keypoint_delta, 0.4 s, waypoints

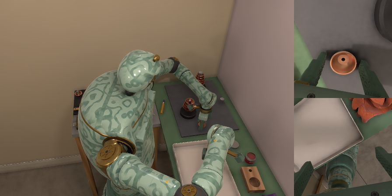R 254 905 531, 0 100 0, -19 0 -98, 110. L 323 1137 960, 0 100 0, 35 0 94, 58. Base. Camera 1168, 0 69 72, 100 0 0

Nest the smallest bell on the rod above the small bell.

R500500500 L500500499492500482508500522 B500500500
